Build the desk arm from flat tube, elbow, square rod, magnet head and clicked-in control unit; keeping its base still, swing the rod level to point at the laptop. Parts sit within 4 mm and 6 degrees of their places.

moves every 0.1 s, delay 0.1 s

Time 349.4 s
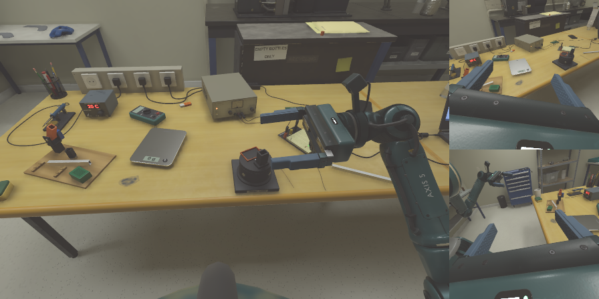C542 R522559329401513498498494600110e596596272 L399559303541517590585529456110e410598204 E499542

hold
B505500501
B517501502
B533502504
B546503506
B554504507
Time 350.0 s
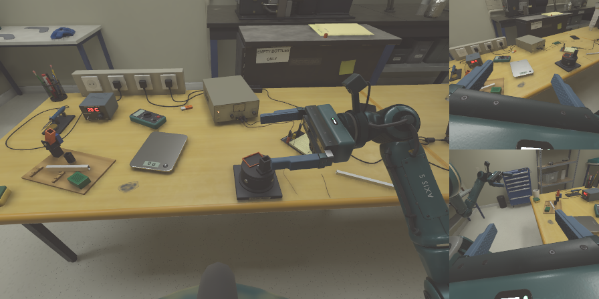C542 R522559329401513499498494600110e596596272 L399559303541517590585529456110e410598204 E499542

B556504507
B550503506
B539502505
B524502503
hold
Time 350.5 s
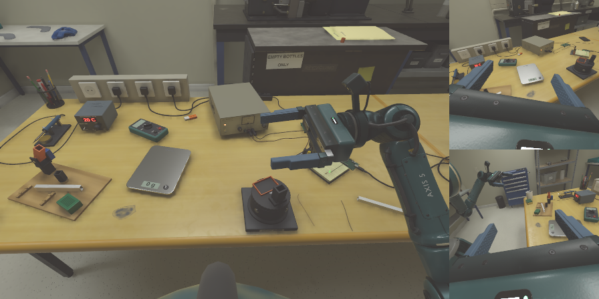C542 R522559328401513498498495600110e596596272 L399560303541517590585529456110e410598203 E499542

hold
hold
hold
hold
hold
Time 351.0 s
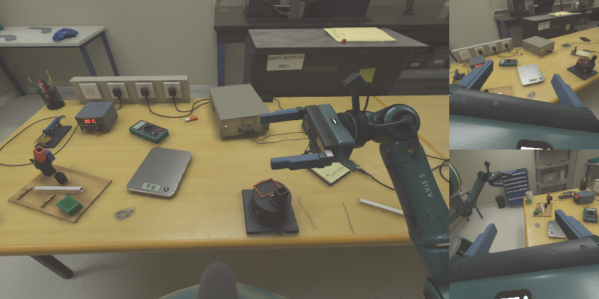C542 R522559329401513498498494600110e596596272 L399559303541517590585529456110e410598204 E499542

hold
E497500
E485502
E472504
E469505
hold
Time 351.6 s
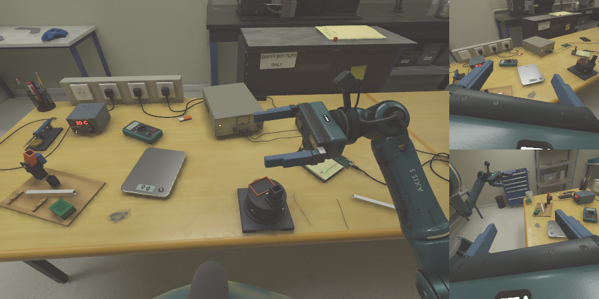C543 R515559330401513492491494599110e593596279 L395559296534517592588529462110e412598197 E495543

hold
hold
hold
hold
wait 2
R511501506500507497460 L498506506501503507460
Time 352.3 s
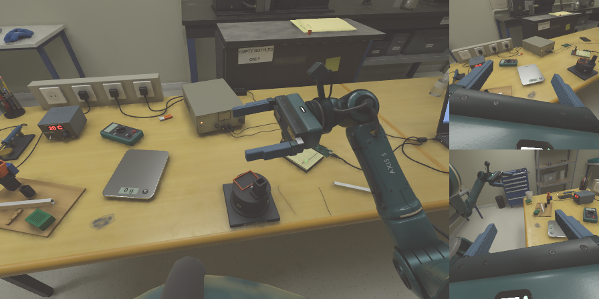C543 R510559330402513486485494599110e591596284 L391559289529517594590529467110e414597193 E491543

R524503512499515493460 L497513512502507515460
R536505518498521490460 L496518516503511521460
R544506522498526489460 L495521519504513526460
R548507523497528488460e533487476 L495522520504514527460
R550507523495529488464 L495522519503516528462
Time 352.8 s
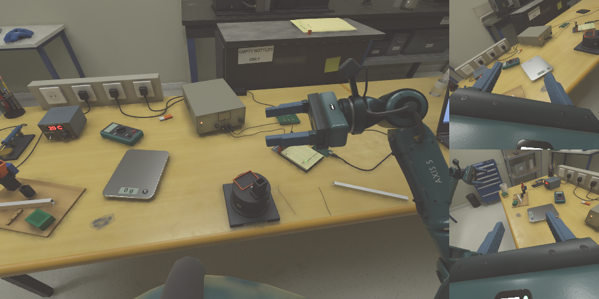C543 R529561340408531524524497597070e606591274 L389568298539525589564562454072e407597200 E491543

R550506523494528489500 L495522517503517527500
R550506523493528489500 L495521517503517527500
R549506521492528490500e520482489 L495520516503518526500
R548506519492527491500e515484493 L495520515503518526500
R539505515493522493500 L495520514504519526500
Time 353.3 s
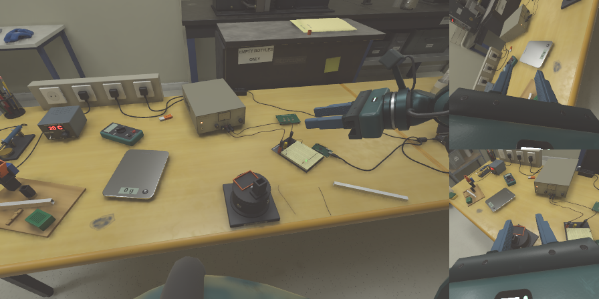C543 R556564351438552559568500573043e619581266 L386580307549543576510584446043e395591208 E491543

R527503511494515496500 L495519514504520525500
R514501506497508498500 L495518514503520524500
L495518514503520524500
L495518513503521524500
L495517512503521524500
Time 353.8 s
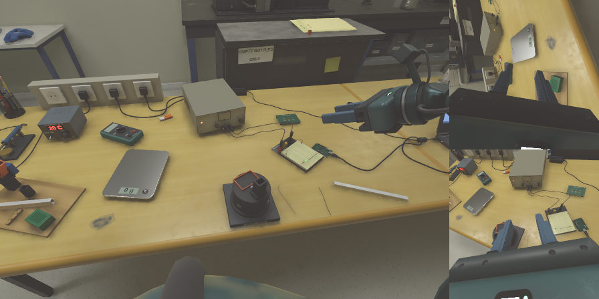C543 R563565354449557564578500562043e621578266 L383590315551562559454578458043e385583218 E491543

L494517512503522523500
L494517512503522523500
L494516512502523522500
L494516512501523522500
L493516513501523522500
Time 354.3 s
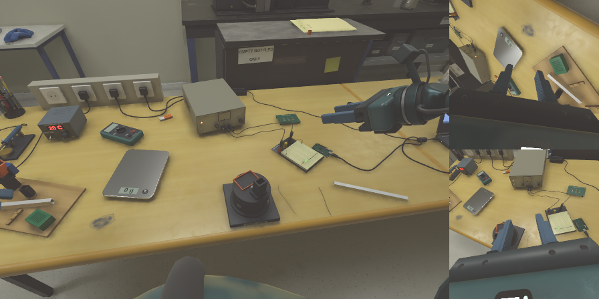C543 R563565354449557564578500562043e621578266 L380598321542580542414551489043e378575228 E491543

L494516512501523522500
L493515512500524522500
L493515512499524521500
L493515512498523520500
L493515512497524521500
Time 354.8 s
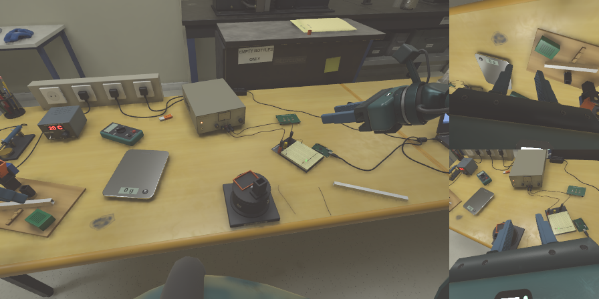C543 R563565354449557564578500562043e621578266 L376607327522594526405514529043e378571241 E491543

L492514512496524521500
L492514512495524520500
L491513512495524520500
L491513512494523520500
L491513512492523520500
